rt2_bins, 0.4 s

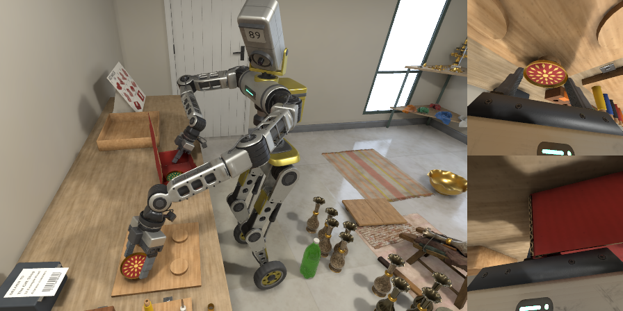R 448 -64 28, 57 1 -82, -4 100 -2, 9. L 638 481 49, 43 19 -88, -40 92 0, 83. Base. Camera 556 1011 706, -30 -80 -53, -94 33 3

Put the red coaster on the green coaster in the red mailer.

0 128 128 128 128 128 128 238 82 91 157 128 129 118 84 128 128 128
